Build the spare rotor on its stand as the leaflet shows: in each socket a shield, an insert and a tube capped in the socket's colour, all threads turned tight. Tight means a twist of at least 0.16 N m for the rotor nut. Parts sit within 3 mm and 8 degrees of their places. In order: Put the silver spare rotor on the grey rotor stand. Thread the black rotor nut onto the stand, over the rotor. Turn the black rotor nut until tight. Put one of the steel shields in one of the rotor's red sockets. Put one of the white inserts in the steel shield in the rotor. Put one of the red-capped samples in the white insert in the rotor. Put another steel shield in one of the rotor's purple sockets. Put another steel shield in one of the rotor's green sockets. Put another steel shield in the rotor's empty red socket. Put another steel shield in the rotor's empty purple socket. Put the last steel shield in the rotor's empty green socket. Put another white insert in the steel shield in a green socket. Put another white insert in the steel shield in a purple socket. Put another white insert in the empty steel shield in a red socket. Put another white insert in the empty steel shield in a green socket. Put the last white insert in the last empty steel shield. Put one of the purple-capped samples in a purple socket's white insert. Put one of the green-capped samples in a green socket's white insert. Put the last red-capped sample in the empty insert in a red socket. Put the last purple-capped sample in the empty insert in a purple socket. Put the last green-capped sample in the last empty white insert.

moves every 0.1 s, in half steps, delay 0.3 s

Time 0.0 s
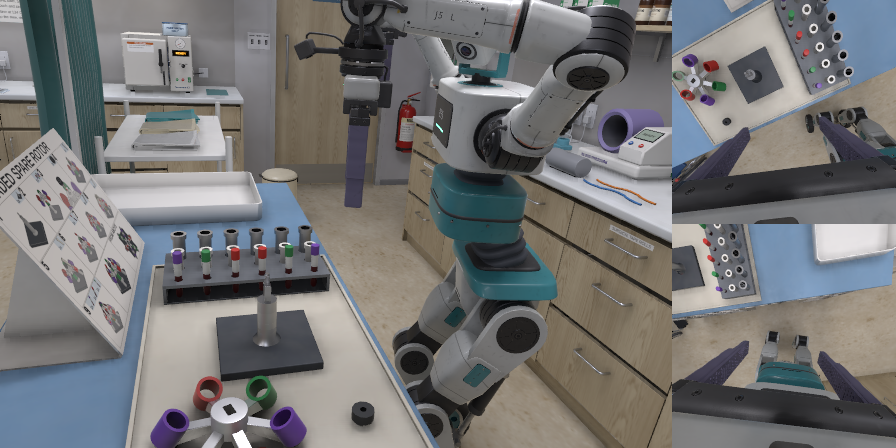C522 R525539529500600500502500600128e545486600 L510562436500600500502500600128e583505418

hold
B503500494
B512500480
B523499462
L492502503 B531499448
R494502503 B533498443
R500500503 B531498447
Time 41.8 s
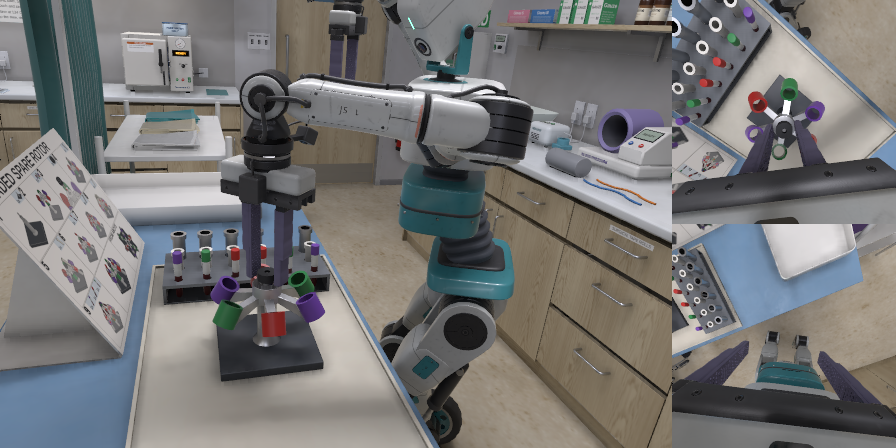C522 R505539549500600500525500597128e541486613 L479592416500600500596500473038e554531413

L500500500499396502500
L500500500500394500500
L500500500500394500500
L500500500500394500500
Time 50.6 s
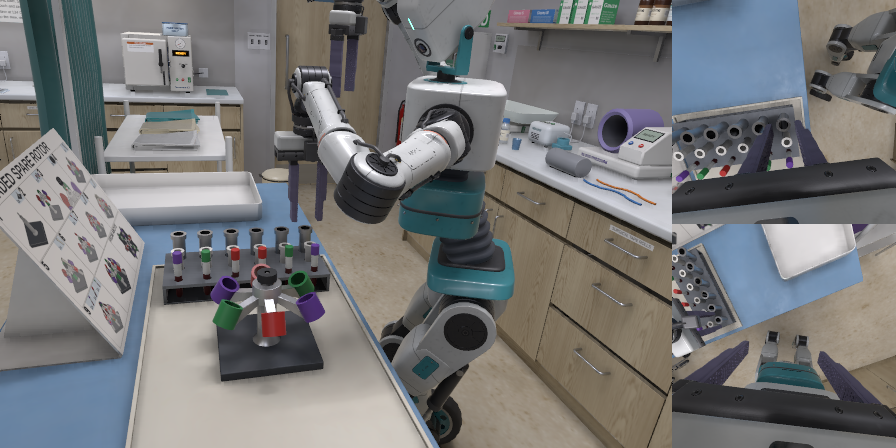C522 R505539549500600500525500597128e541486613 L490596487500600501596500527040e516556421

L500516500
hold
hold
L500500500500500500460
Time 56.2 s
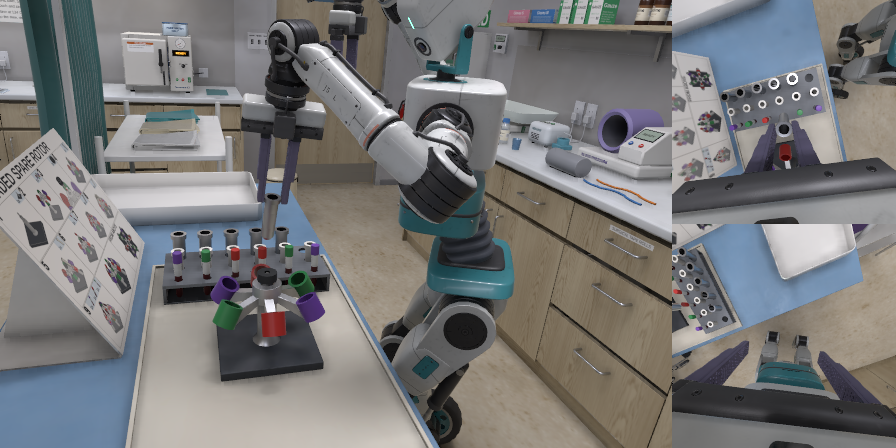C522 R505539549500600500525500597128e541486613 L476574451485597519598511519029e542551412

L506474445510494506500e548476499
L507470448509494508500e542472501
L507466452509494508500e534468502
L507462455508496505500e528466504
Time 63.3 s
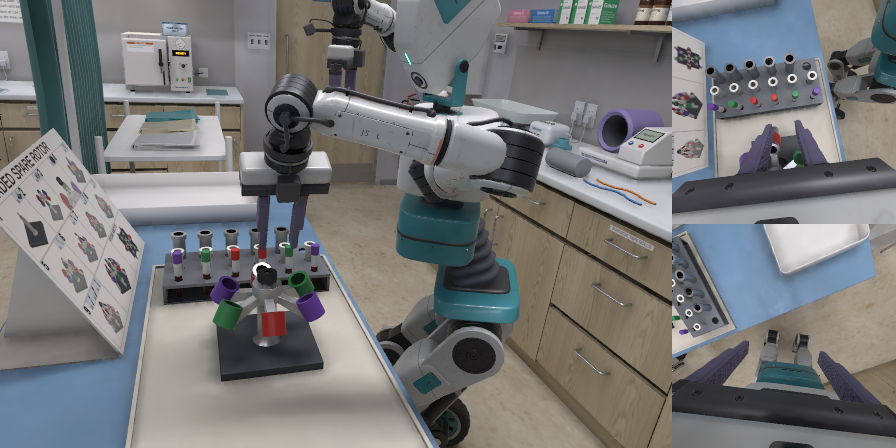C522 R505556549500600500525500597128e541503613 L482589446491594532597500526040e561541416

L532510589475500494500e460464515
L529516582476500492500e451456521
L524526572481500493500
L516538546489500495500
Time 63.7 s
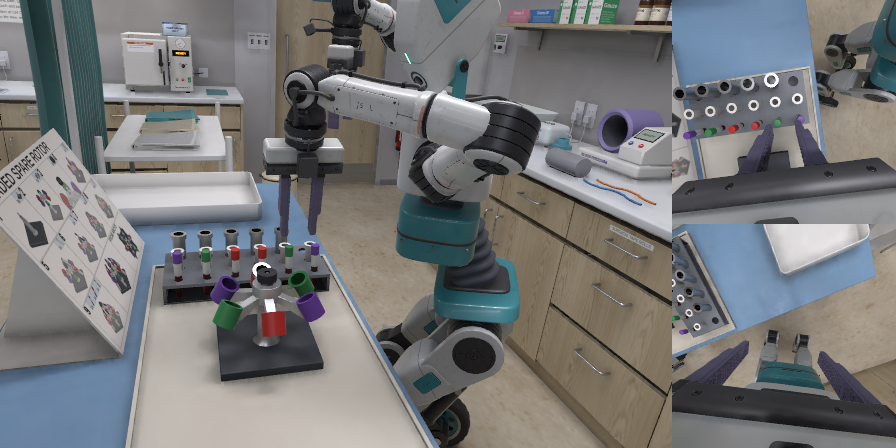C522 R505556549500600500525500597128e541503613 L489592465496599512596500526040e556532419

L507546519494500498500
L501546506
L498538503
L499520502
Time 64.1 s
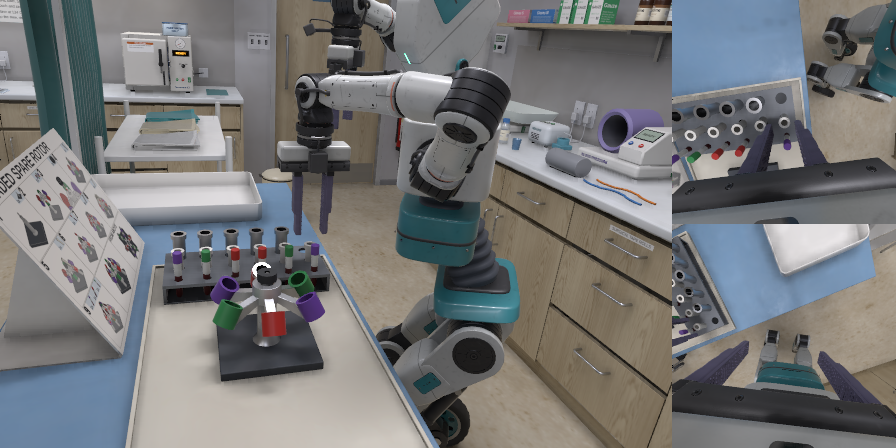C522 R505556549500600500525500597128e541503613 L493601475500600499596500526040e547525424

L500506500
hold
hold
L500500500500500500460
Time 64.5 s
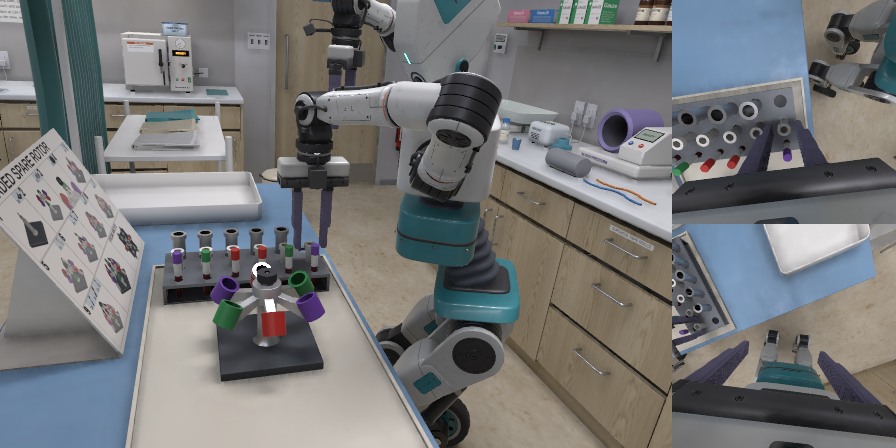C522 R505556549500600500525500597128e541503613 L493605476500600500596500526040e546527423

hold
hold
hold
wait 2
L500496500
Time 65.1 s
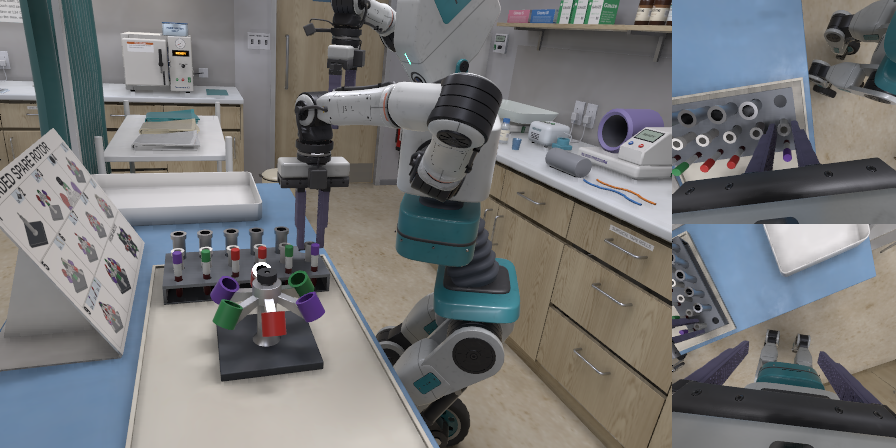C522 R505556549500600500525500597128e541503613 L493605476500600500596500526023e546527423

L500478500
L500454500
L500428500e518478513
L499410497e520472517
L496406483504500500500e522488507
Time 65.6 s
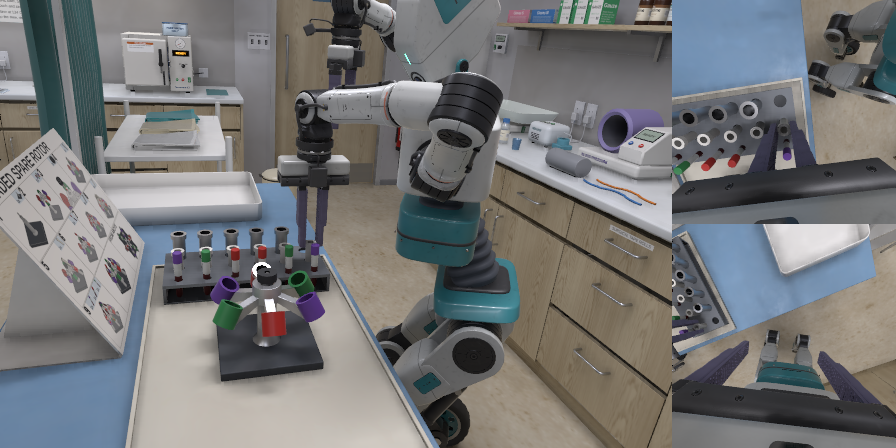C522 R505556549500600500525500597128e541503613 L493601476500600500596500526023e547526423

L490414463511500502500e523512491
L483442437517500503500e523542472
L478470418519500503500e521562463
L475486409521500504500e517566466
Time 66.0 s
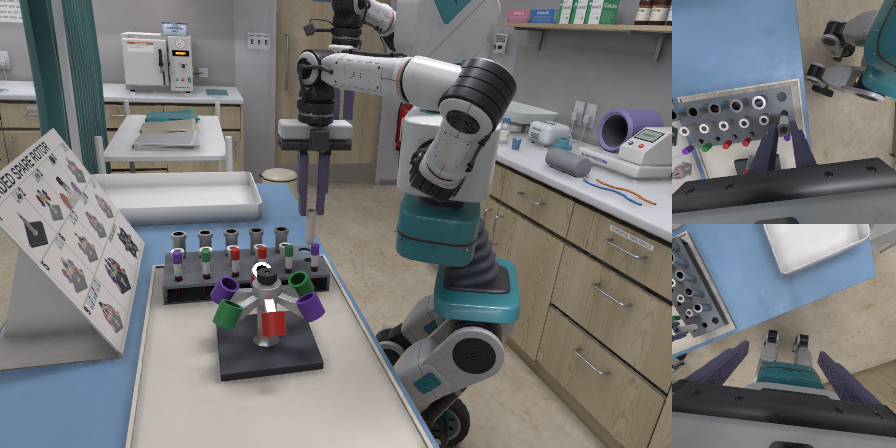C522 R505556549500600500525500597128e541503613 L492582473499600503596501526023e552524424

L474492406522500507500e516556475
L474494406522500507500e512544481
L474496406520500506500e507520493
L473496405520500506500e501504498
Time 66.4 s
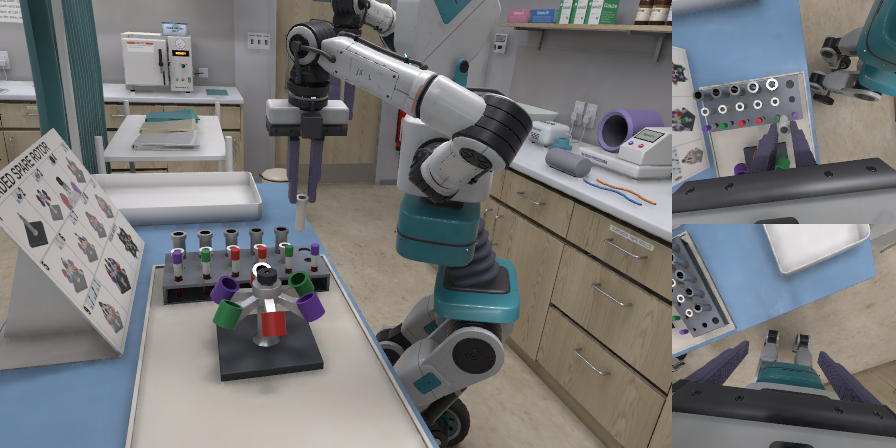C522 R505556549500600500525500597128e541503613 L487575456495598520596499526023e557538417

L474496406519498507500e486508496
L477508412519498507500e475520491
L479520425518500505500e477520495
L486532451512500503500e487504499
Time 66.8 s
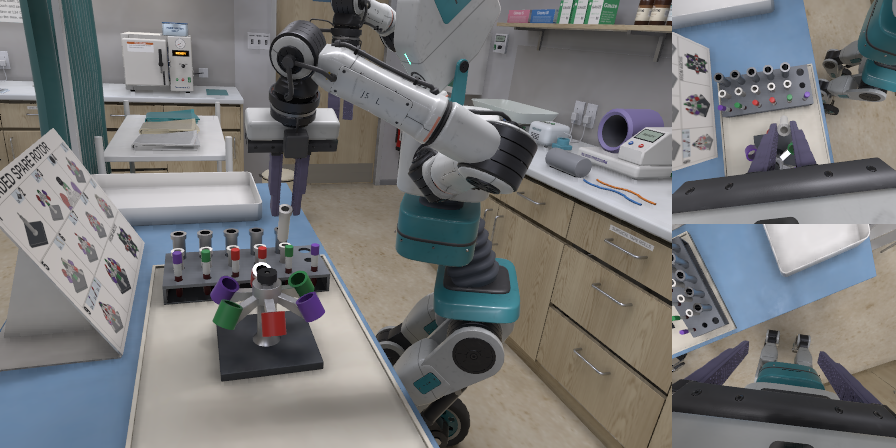C522 R505556549500600500525500597128e541503613 L482573435491592537597499526023e556541415

L492536476506500502500e500502500
L496524491
hold
hold
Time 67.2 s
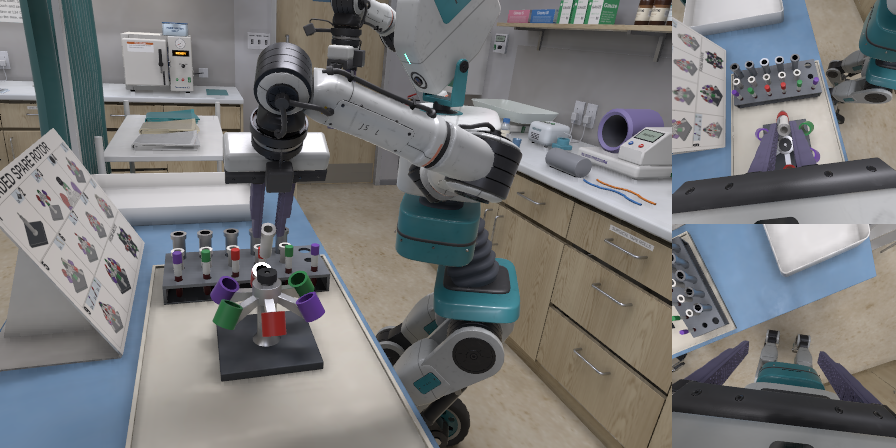C522 R505556549500600500525500597128e541503613 L478578422488587548597499526023e553544415

hold
L499506502
L498510503
L498514506
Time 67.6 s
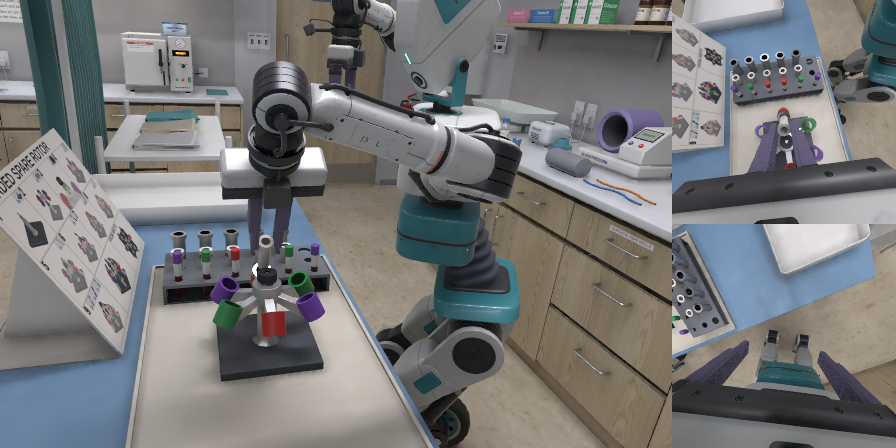C522 R505556549500600500525500597128e541503613 L478580421487586549597500526023e553544415

L498520511
L495530516
L493538522
L493542526
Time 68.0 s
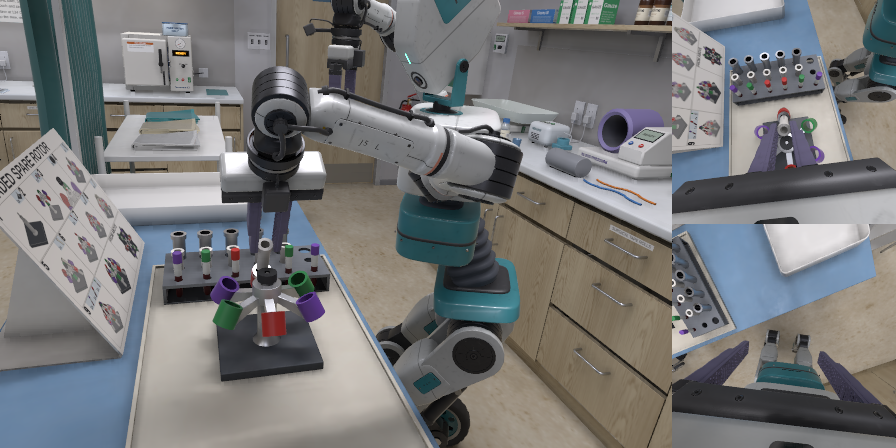C522 R505556549500600500525500597128e541503613 L477583423487586549597500526023e554545414

L494542525
L495534518
L497524512
L498512506
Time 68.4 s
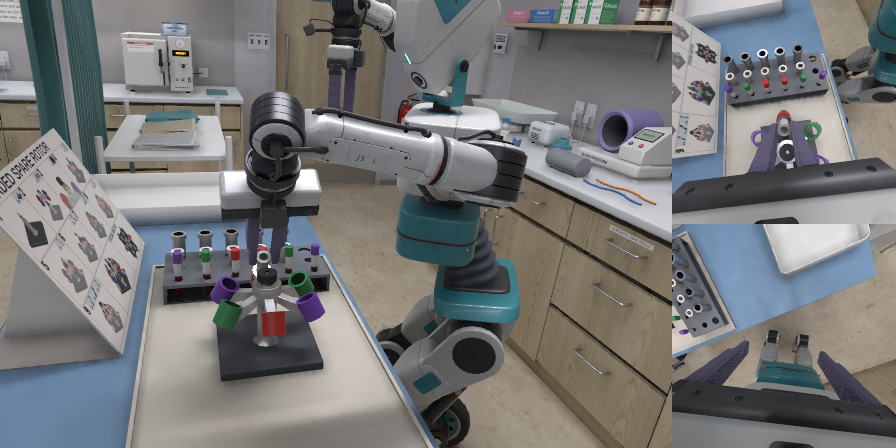C522 R505556549500600500525500597128e541503613 L476591427487587548597499526023e556546414

L499502502
L499500502499500502500
hold
hold
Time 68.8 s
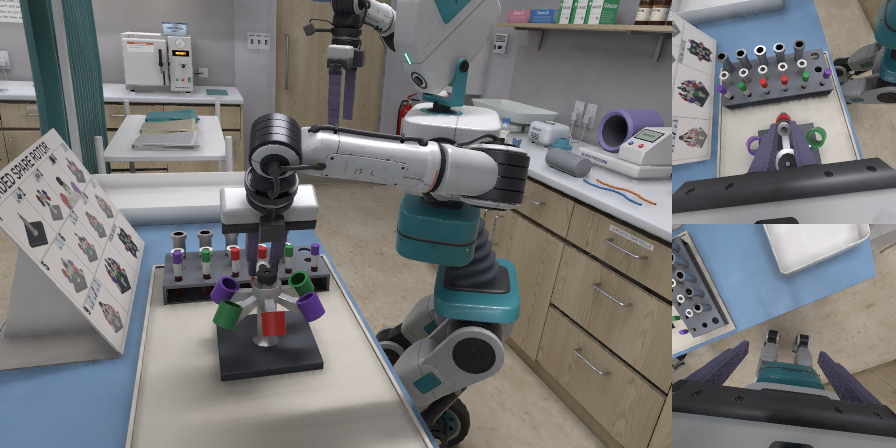C522 R505556549500600500525500597128e541503613 L476595429487586549597500526023e557547414

L500500500501500498511
hold
hold
hold
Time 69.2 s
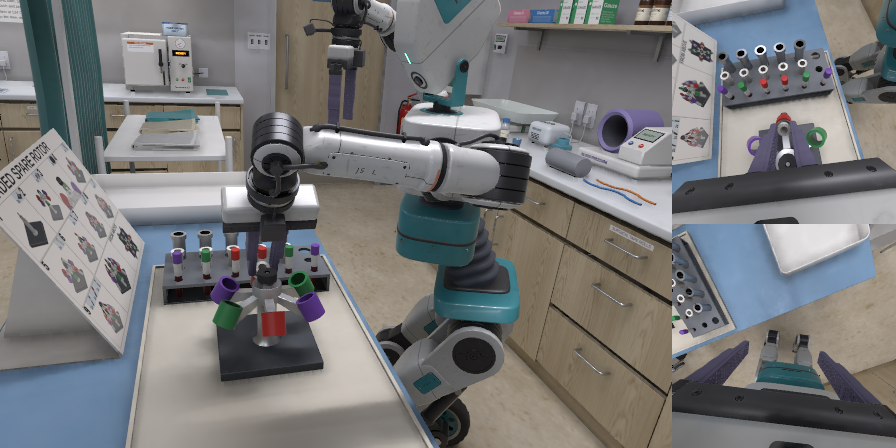C522 R505556549500600500525500597128e541503613 L475595429487587548597500526023e557547414

L500498500
L501480498497500501500
L500464504494500498500
L496472540484500495500
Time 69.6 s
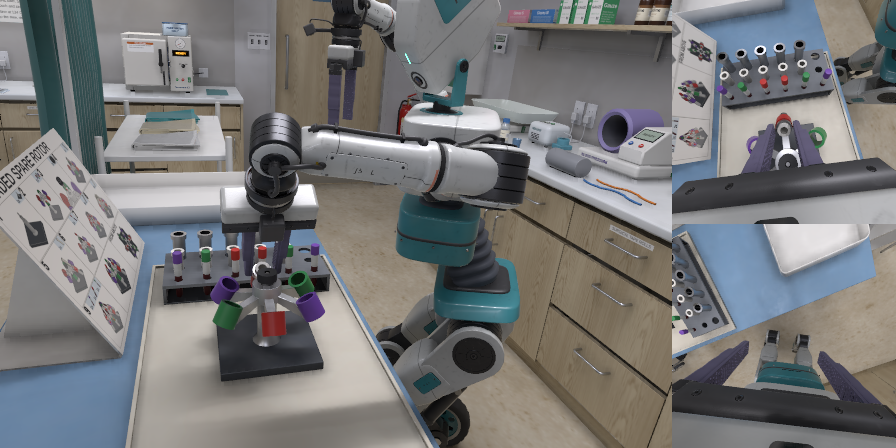C522 R505556549500600500525500597128e541503613 L475595430487587548597500526034e557547414

L489488581475500494500e487472509
L486494597471500494500
L487496596472498492500
L488510582475498494500
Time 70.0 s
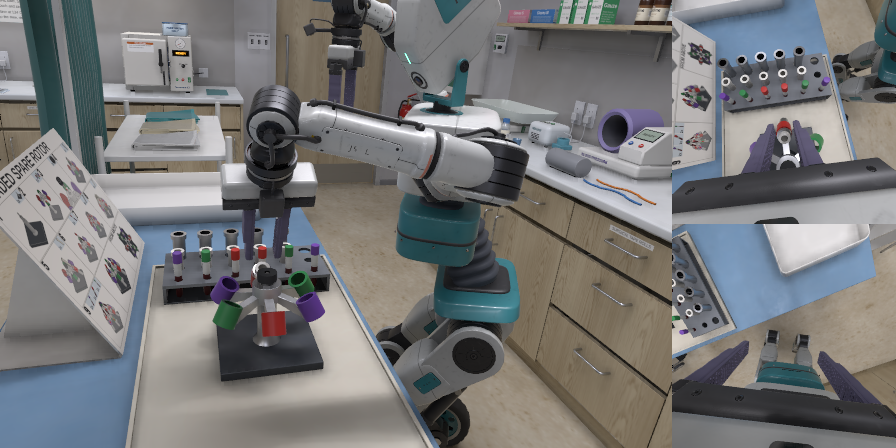C522 R505556549500600500525500597128e541503613 L474589438490592538597500526034e555543415

L490526565480500494500
L494540539489500495500
L498548515
L498546503502500501500
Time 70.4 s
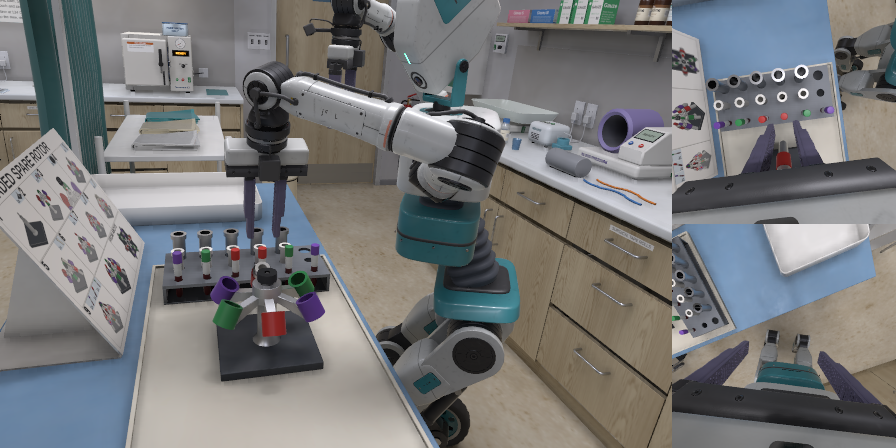C522 R505556549500600500525500597128e541503613 L472593457495598517596500527034e544540417

L500538500
L500522500
hold
hold
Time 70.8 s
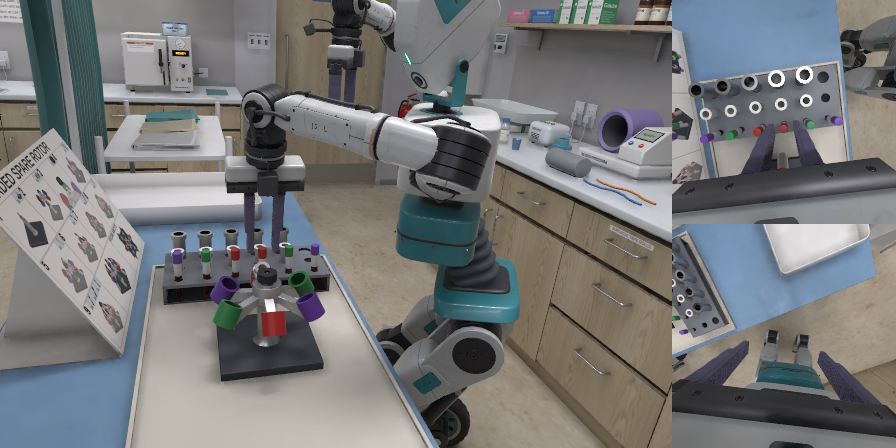C522 R505556549500600500525500597128e541503613 L472601458495598517596500527034e543543416

hold
L500500500500500500466
hold
hold
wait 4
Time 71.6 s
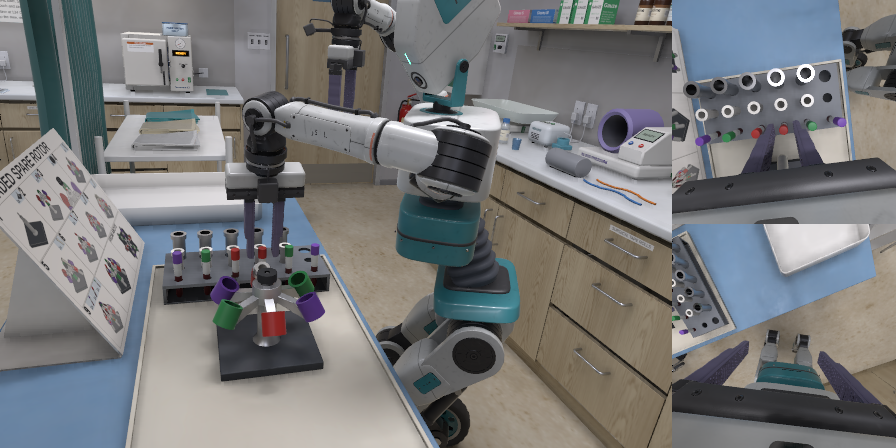C522 R505556549500600500525500597128e541503613 L472602458495598517596500527017e543543416

hold
L500488500e501490503
L500464500
L501436498
L499412497
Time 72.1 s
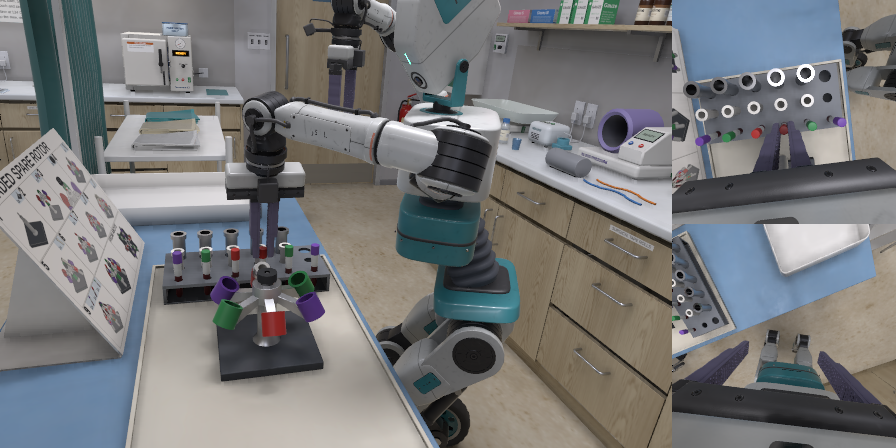C522 R505556549500600500525500597128e541503613 L472602458495598517596500527015e543542416

L503404483506500502500e506476509
L508414458517500503500e522496499
L512434432525500506500
L516460415531500508500e531542481
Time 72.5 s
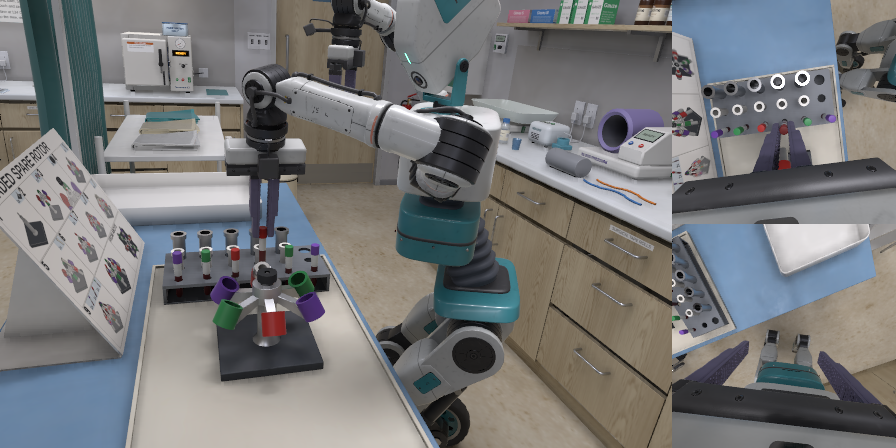C522 R505556549500600500525500597128e541503613 L472586458495598517596500527015e543537418

L516476406532502509500e535522489
L517480405532502509500e527512495
L516486406531500508500e506520494
L514498410530500509500e491526492
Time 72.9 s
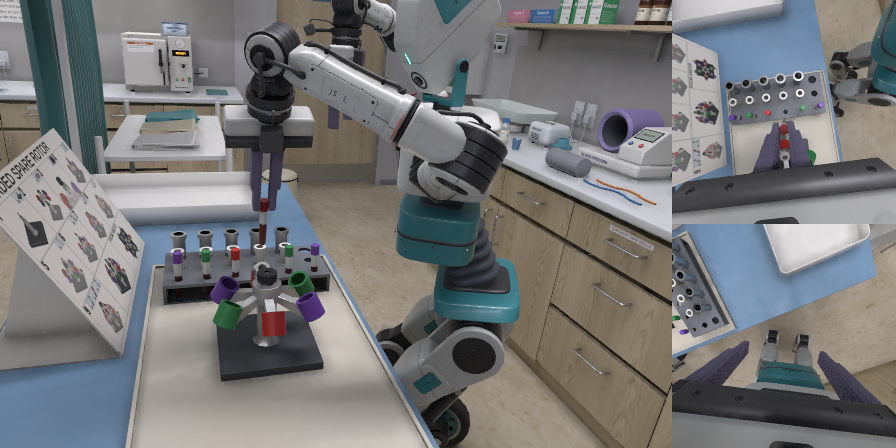C522 R505556549500600500525500597128e541503613 L475573439489591541596500526015e550544415

L511514429525500506500
L507532459515500502500
L502534485504500500500
L500518496
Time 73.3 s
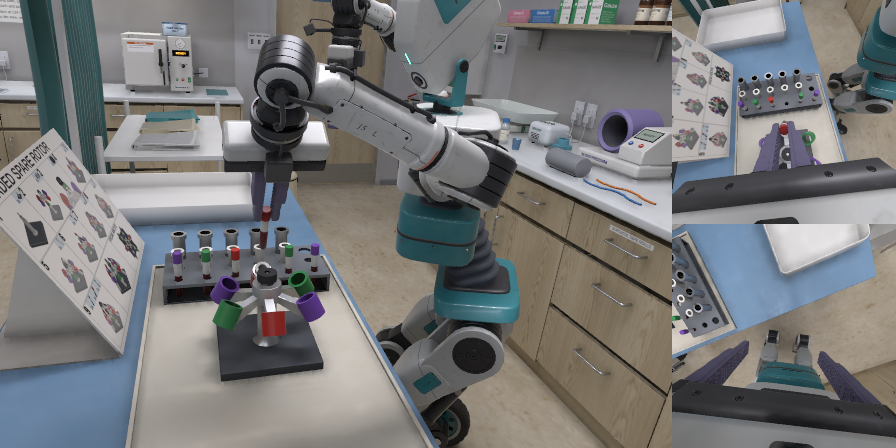C522 R505556549500600500525500597128e541503613 L478571422483579559596501526015e550549413

hold
hold
hold
L499504502
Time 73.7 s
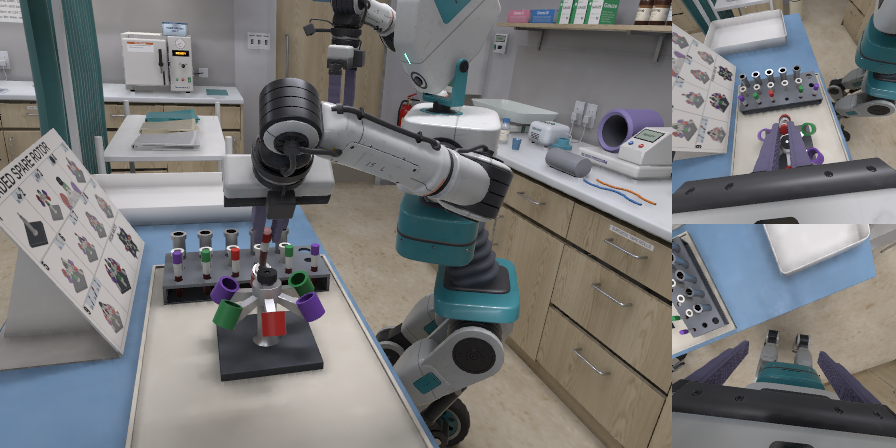C522 R505556549500600500525500597128e541503613 L478576419483576562596500526015e550550413

L500508504
L498514506503500499500
L496520510
L494530517
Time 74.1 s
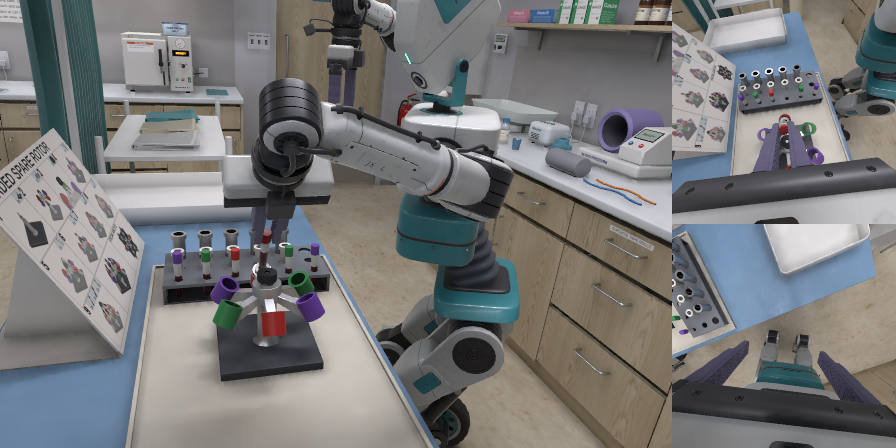C522 R505556549500600500525500597128e541503613 L478577419483576562596500526015e551550413

L495540523502500501500
L495544523
L493544522503500502500
L495536518
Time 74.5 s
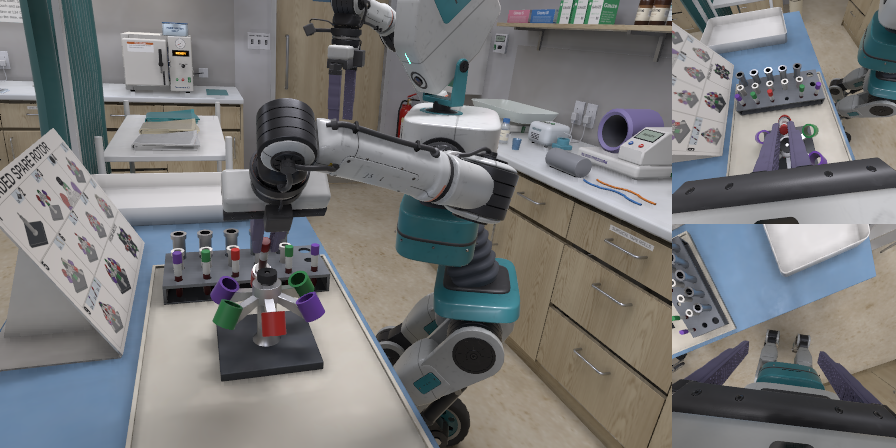C522 R505556549500600500525500597128e541503613 L477584423483575564596500526015e554551413

L497524512
L498512506
hold
hold
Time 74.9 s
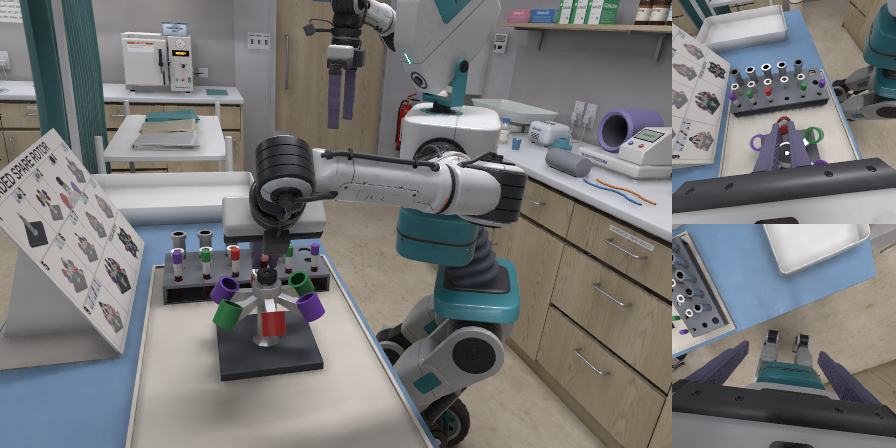C522 R505556549500600500525500597128e541503613 L476591427482574565596500526015e556552413

hold
L501500498500500500525
hold
hold
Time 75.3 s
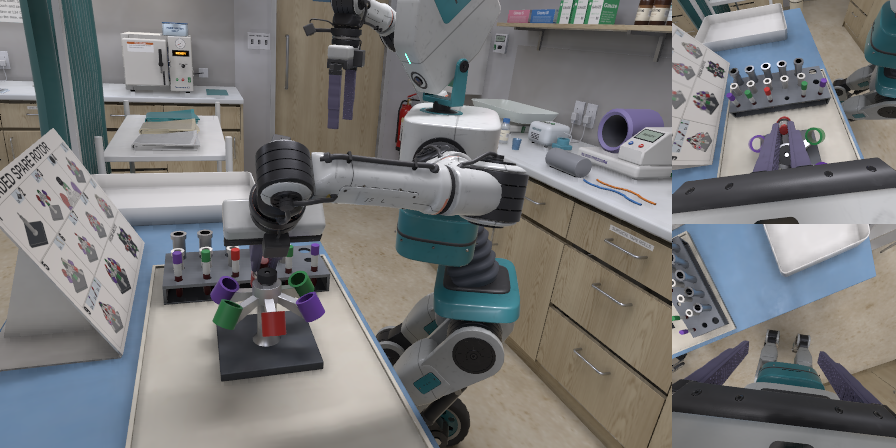C522 R505556549500600500525500597128e541503613 L476591427482574565596500526015e557552413

hold
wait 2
L499488497
L504466490498498499500
L504462505494492494500
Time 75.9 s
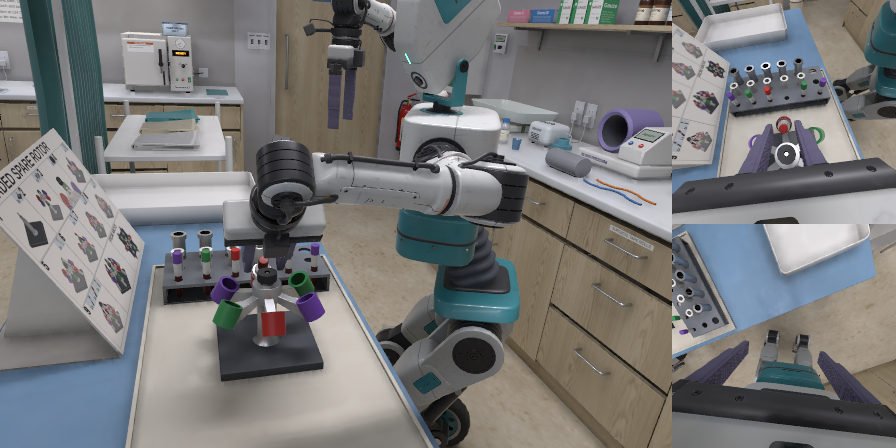C522 R505556549500600500525500597128e541503613 L476591427482574565596500526040e557552413

L501478540487482487500
L498496567482476484500e535460512
L498504574479472484500e529458514
L500506575480472483500e520464513
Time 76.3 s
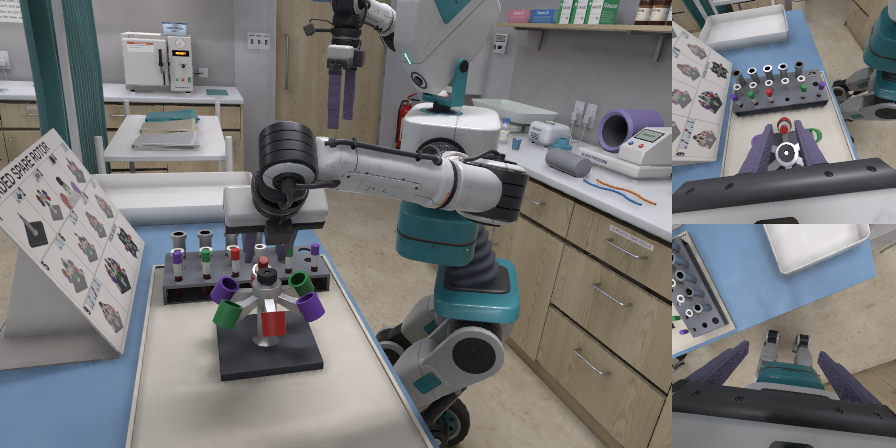C522 R505556549500600500525500597128e541503613 L477585430482578559594497533040e558550413

L499508573482472484500e506464513
L499508573482472484500
L500506575482474484500
L500504575482474484500
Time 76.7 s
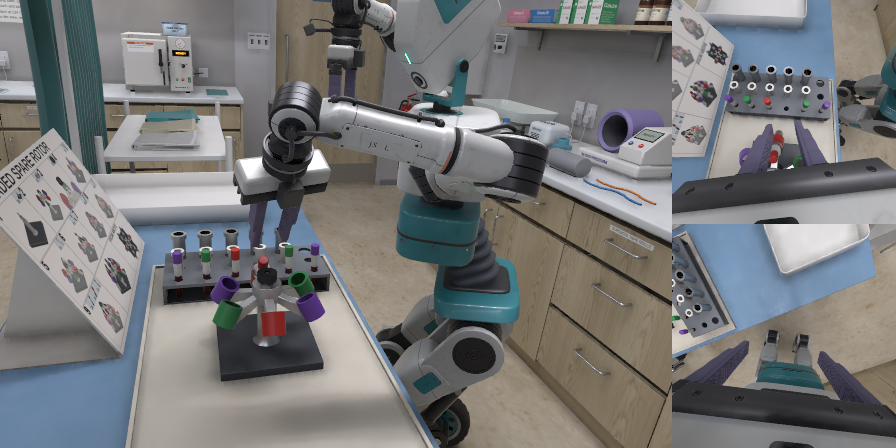C522 R505556549500600500525500597128e541503613 L477586444482588544586492551040e562541416

L501504574482472484500e459446524
L501504574482472484500e452434536
L503504575482472484500e446428549
L501506574482472484500
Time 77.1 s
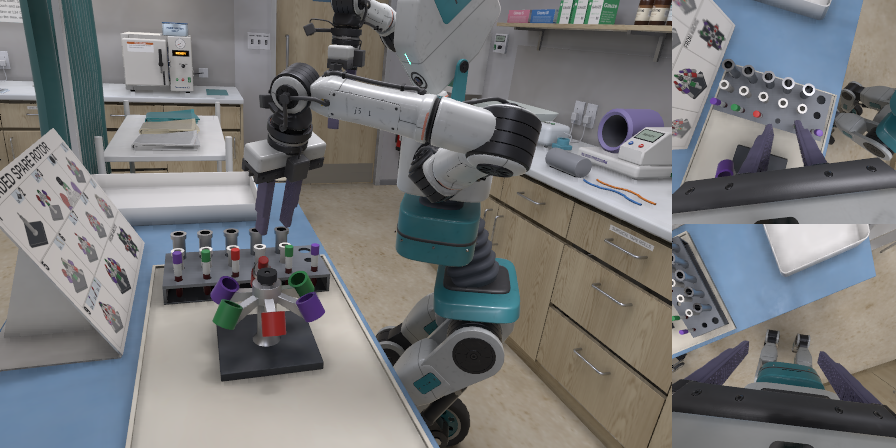C522 R505556549500600500525500597128e541503613 L477588460486596526572492568040e556531420

L500510571482472484500e436438561
L503524556484476488500e434468541
L502542534488482493500e445502513
L500550514495488497500e456524491
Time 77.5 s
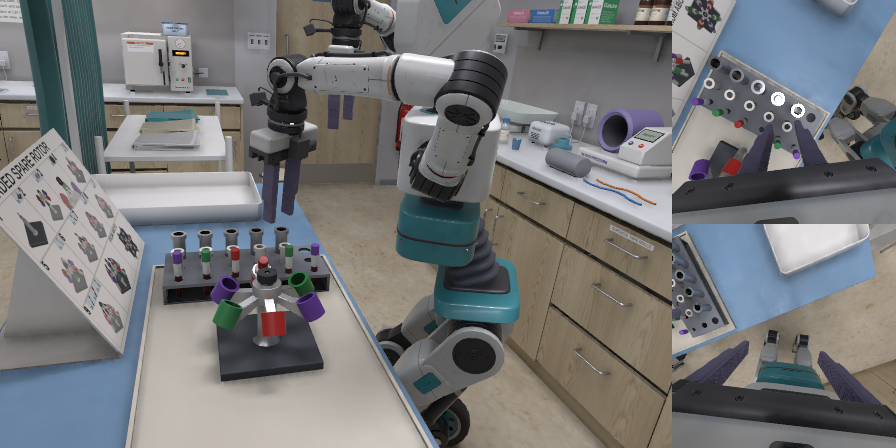C522 R505556549500600500525500597128e541504613 L477589476495600508555496583040e542515433

L498546503e473530483
L500532500e487518487
L500514500e496508495
hold
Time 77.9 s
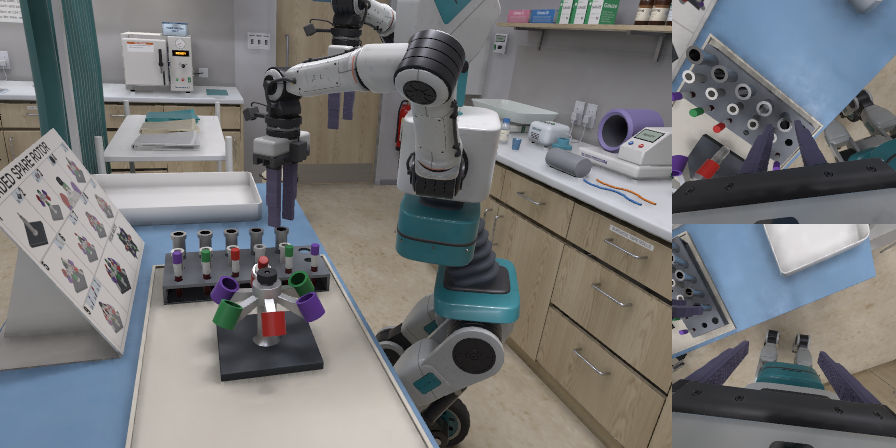C522 R505556549500600500525500597128e541503613 L477599483500600500545500590040e532517434

hold
hold
L501500498500500500460
hold
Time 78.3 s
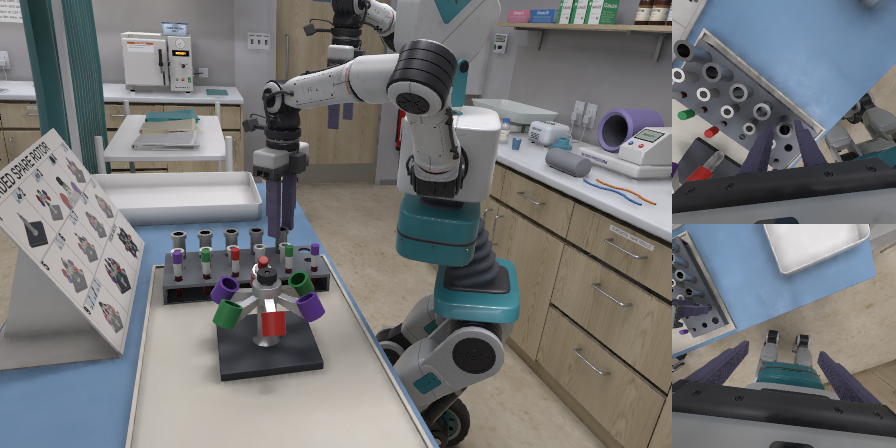C522 R505556549500600500525500597128e541503613 L477601483500600500545500589040e532518433

L500500500
hold
hold
hold
L500486500
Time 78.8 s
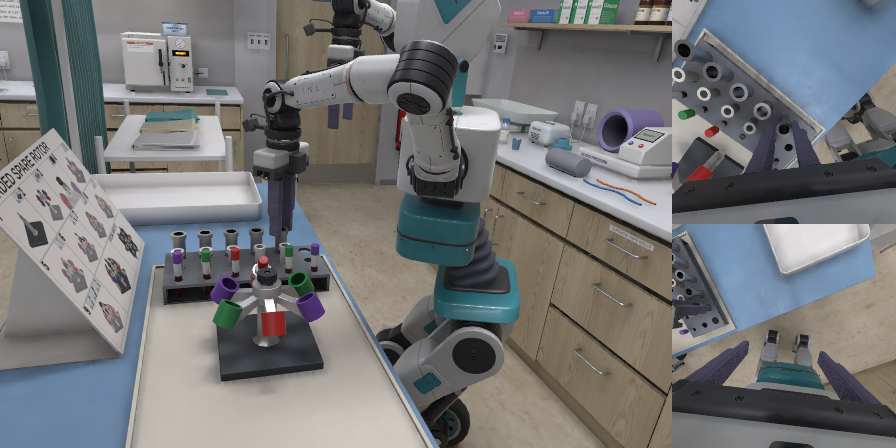C522 R505556549500600500525500597128e541503613 L477601483500600500545500589029e532518433

L500464500
L500434500
L498408499
L500400486501498503500
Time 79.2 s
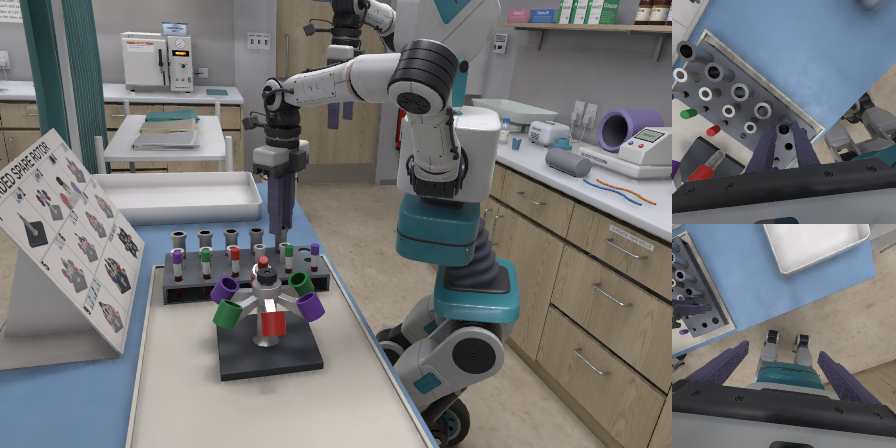C522 R505556549500600500525500597128e541503613 L478598483500600500545500590029e533517433

L498408461503492507500
L498434432506488513500
L496466408508484517500e558554445
L495486395509482520500e562572440
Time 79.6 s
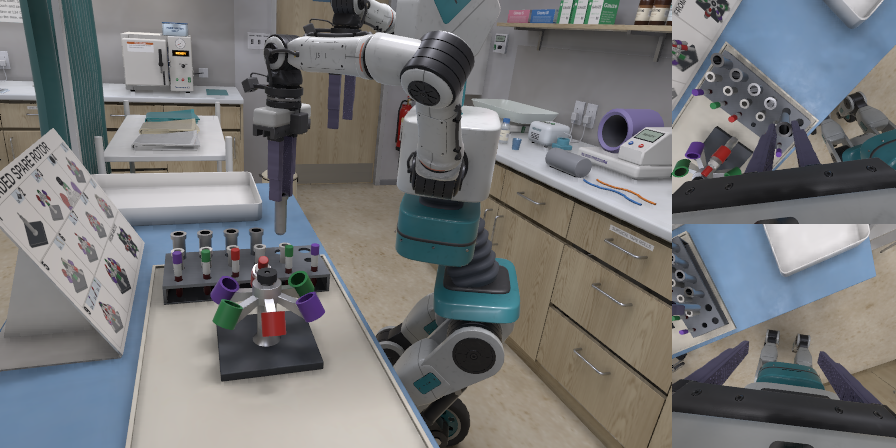C522 R505556549500600500525500597128e541503613 L477575477496600502541500591028e539516433

L495496391508482521500e560580446
L495500391508482521500e559576459
L494498392507480519500e559560473
L495496391507480519500e561544486
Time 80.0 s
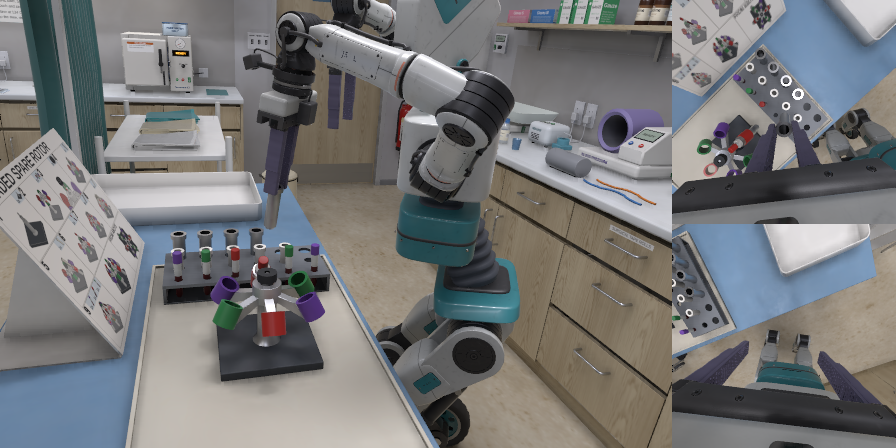C522 R505556549500600500525500597128e541503613 L476572457481598508531498595028e552531420

L497496389508480521500e563534494
L496502394508480521500
L496512401507482519500
L497524422507484516500
